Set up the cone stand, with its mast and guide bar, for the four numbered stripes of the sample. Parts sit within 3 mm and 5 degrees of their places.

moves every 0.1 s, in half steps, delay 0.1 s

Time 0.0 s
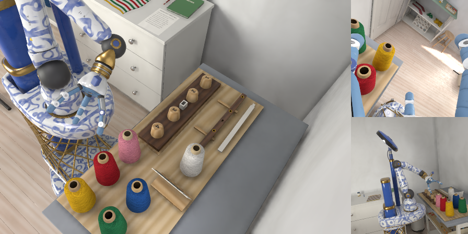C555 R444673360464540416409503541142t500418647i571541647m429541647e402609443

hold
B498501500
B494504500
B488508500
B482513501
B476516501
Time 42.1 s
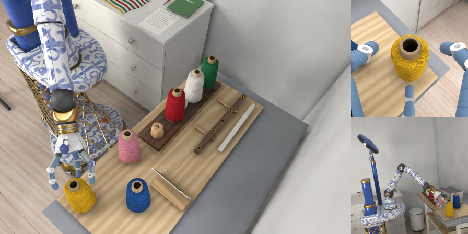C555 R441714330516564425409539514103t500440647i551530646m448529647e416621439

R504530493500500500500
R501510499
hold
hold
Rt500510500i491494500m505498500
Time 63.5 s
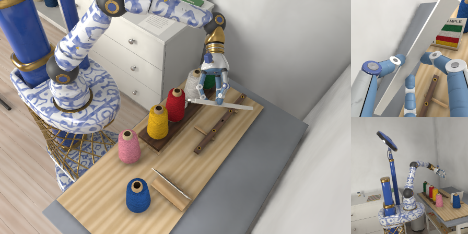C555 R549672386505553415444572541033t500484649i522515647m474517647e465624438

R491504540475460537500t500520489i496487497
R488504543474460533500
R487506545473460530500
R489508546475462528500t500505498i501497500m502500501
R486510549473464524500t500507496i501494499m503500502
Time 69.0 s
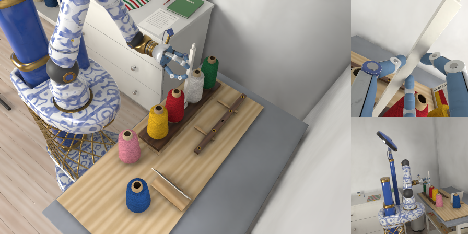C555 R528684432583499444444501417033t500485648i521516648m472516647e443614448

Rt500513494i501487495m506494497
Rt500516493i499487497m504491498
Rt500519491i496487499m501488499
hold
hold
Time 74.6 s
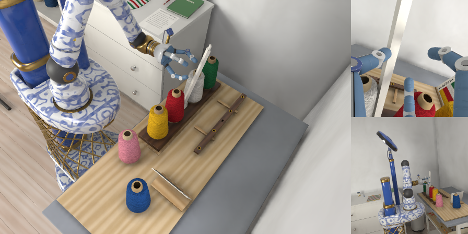C555 R529684433580494440440511420064t500460647i535520647m465519647e446616452

hold
hold
hold
hold
hold
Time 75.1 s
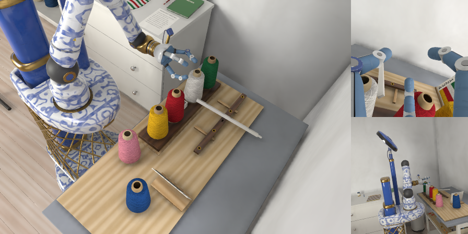C555 R529684433580494440440511420064t500460647i535520647m466519647e446616452

hold
hold
hold
hold
hold
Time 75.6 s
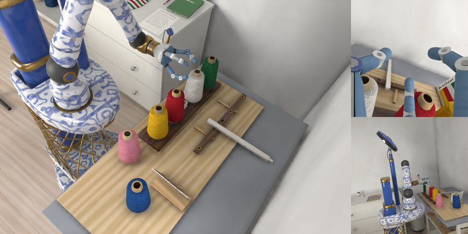C555 R529684433580494440440511420064t500460647i535520647m466519647e446616452

R497502497507504501500t500496500i502501500m497503500
R491506495514508505500t500491500i507504500m492505500
R487510494523512507500t500486500i512507500m487508500
R484512491529516507500t500484500i514508500m485509500
R484514488533518508500m489506500
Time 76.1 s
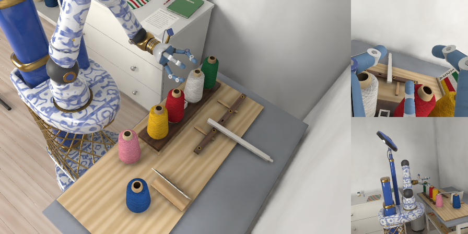C555 R527686432575505434435518426085t500449647i543525647m457525647e444614451

R482514487535520509500
R481512488535520509500
R481514488535520509500
R482514487535518509500
R482514487533518508500
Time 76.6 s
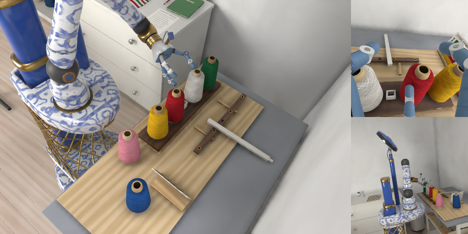C555 R521691428562532428421533448102t500441647i551529647m448529647e438611445

R482514487532520509500
R482516487533520511500
R485524484535518509500
R488538481530516508500
R497558479522512506500
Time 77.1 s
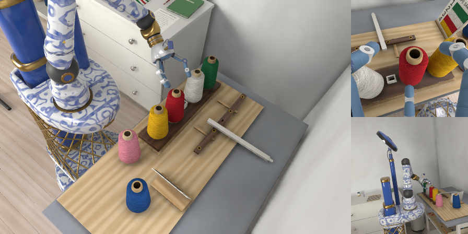C555 R517696425547555431412538470102t500441647i551529647m448530647e433609439

R504574477514508505500
R506570481
R506554487503502500500
R504528493
hold
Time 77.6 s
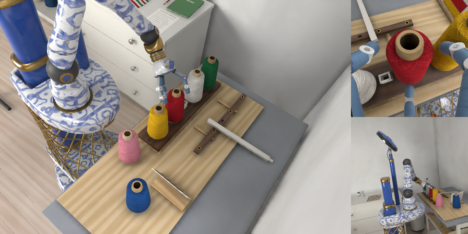C555 R517713420541564435410539481102t500441647i551529647m448530647e442611441

R499500499
hold
Rt500512500i491495500m505498500
Rt500516500i486492500
Rm504498500
hold
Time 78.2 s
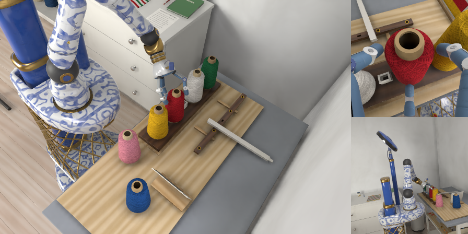C555 R517714420541564435410539481089t500450647i544525647m451528647e442612441

Rt500504499
Rt500507498i496497499
Rt500510498i494496499
Rt500510497i492495498
Rt500510498i491493498
Rt500509499i490490497
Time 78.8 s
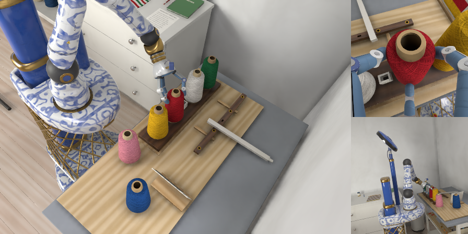C555 R517714420541564435410539481079t500458646i539524647m453528647e442612441

Rt500508500i490488497
hold
hold
R500492500
R500484500
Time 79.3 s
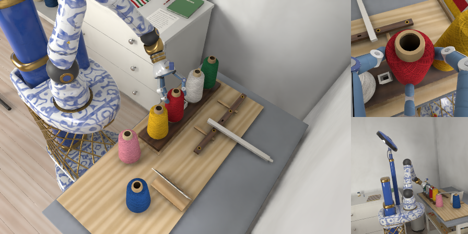C555 R517714420541564435410539481079t500457647i537523646m453528647e442612441

R500480500
R500482500
R500486500
hold
hold
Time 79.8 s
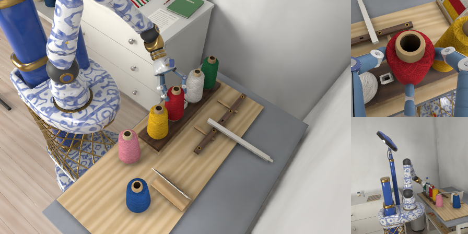C555 R517710420541564435410539481078t500457647i537524646m453528647e440611440

hold
R504508501501500501500
R506516502
R506518502
R501516501
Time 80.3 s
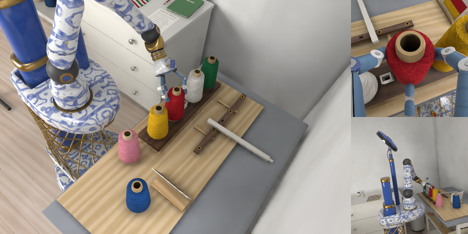C555 R518712420540565436409538482078t500457647i537524646m453527647e441611440

hold
hold
hold
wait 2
Rt500491500i508505500m495502500
Rt500473498i521512499
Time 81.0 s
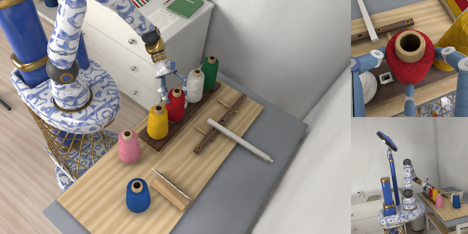C555 R518714421541565436410538481079t500457647i537524646m453528647e443612441

Rt500467496i522513499m496502500
R500500500t500481498i515508499
Rt500502501i501499500
Rt500512502i495496501
R500500500i494496501
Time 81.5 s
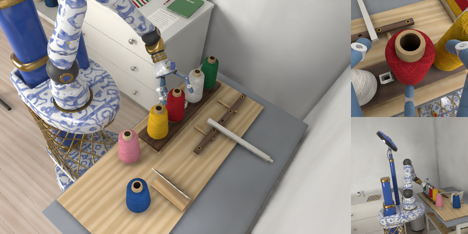C555 R518714421541565436409538481113t500432646i557534646m448529647e443612441

Rt500506501i496497501
Rt500502500
Rt500501500
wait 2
R496478504
R494452510
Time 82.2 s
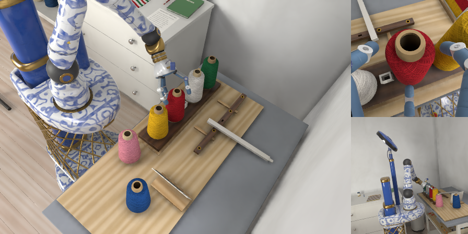C555 R518714421541565436409538481103t500440647i552530647m448529647e443612441

R488424516501502501500
R490408515503506500500
R501422499510522495500
R519448479515540492500
R531472466519550490500
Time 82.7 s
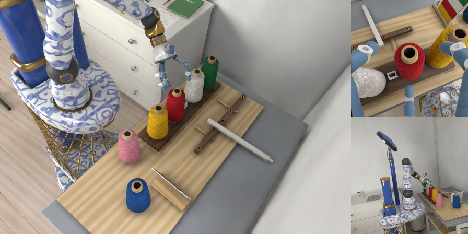C555 R516696423537567436409540489103t500440647i552530647m448529647e432608436

R532484461521552492500
R532490458519550490500
R533494460521550489500e546516509
R533496457521550489500
R532500458521550489500
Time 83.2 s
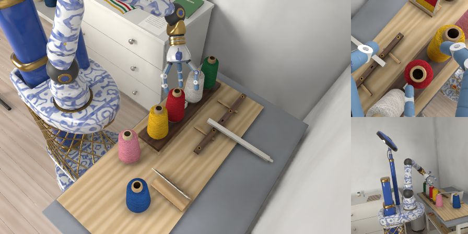C555 R523692415516576436417545533103t500440647i552530647m448529647e443611437

R530504457521550489500
R530506457521550489500
R530506457522550490500
R529506459519548490500
R522504466515538492500
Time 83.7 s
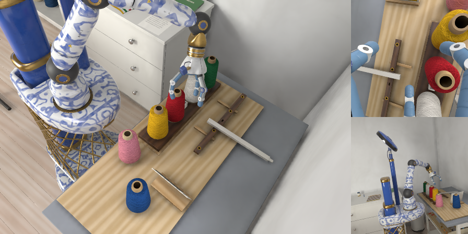C555 R532693403495588452451540578103t500440647i552530647m448530647e457617435

R514502478511526494500
R508502488505512497500
hold
R500500500500500500500
R499498501
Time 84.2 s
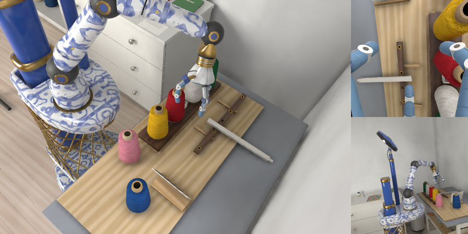C555 R535694398489592461470534589103t500440647i552530647m448529647e463621432

hold
B500505500
B501514500
B502525500
B502533500
B502540500
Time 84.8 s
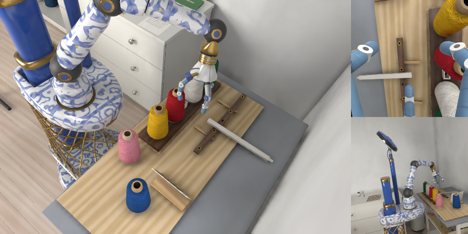C555 R539693402489592461470534589103t500440647i552530647m448530647e467621435

B503544500
B503547500
B503546500
B502544499
B502539499
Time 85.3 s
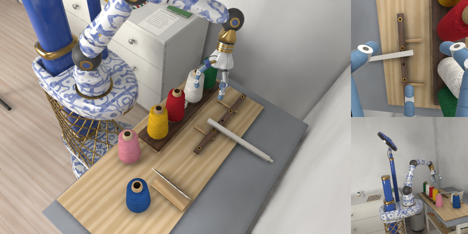C555 R555694419489592461470534589103t500440647i552530647m448529647e483621452

B502532500
B502523500
B501513500
hold
hold
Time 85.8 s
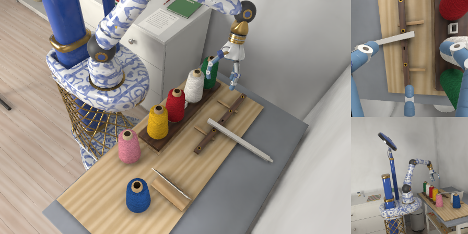C555 R566694430489591461470534589103t500440647i552530647m448530647e493621463

hold
hold
hold
hold
R505512486504510498500t500502500i499499500m502499500
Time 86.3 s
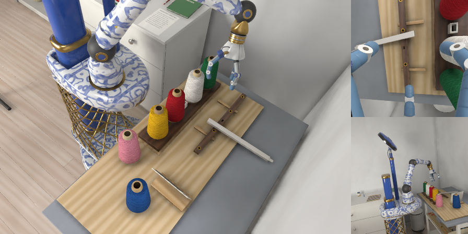C555 R566694429489592461470534589103t500440647i552530647m448529647e493621463

R511526470510524495500t500507500i494496500m506497500
R520544451515538492500t500511500i490494500m510495500
R525554439519546490500t500510500i490494500m510494500
R527560433523550489500t500507500i490494500m510494500
R527560430523552489500t500504500i490494500m510494500
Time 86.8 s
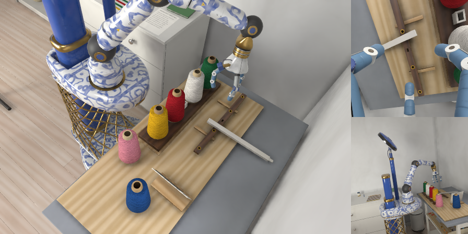C555 R569702421485595474495526596084t500450647i543525647m457525647e501627457

R526560432522554487500t500506500i489494500m510494500
R526562435522552487500t500510500i491495500m509495500
R526568438521548489500t500512500i495497500m505497500
R523574443516540491500t500504500i495497499m505497499
R520568462511524494500t500514496i480488492m520488492
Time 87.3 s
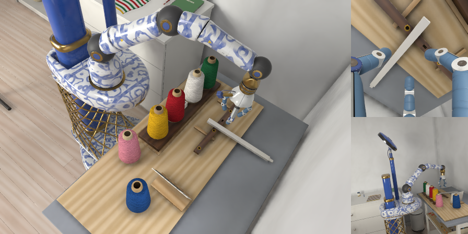C555 R576719404488599500542505591056t500462647i530517647m470517647e512642439

R514554481t500502500i498499500m502499500
R508530494500502497500t500512497i489494496m512494496
Rt500497501i510506503m491506503
Rt500497501
hold
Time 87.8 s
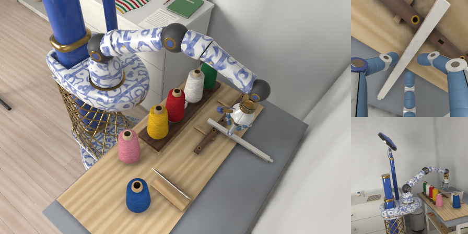C555 R580730399492599506552499586032t500473645i520511644m481511644e515651433

R500502500
R503514503503500503500
R506528505505500507500
R506542505505500507500
R503544505504500504500
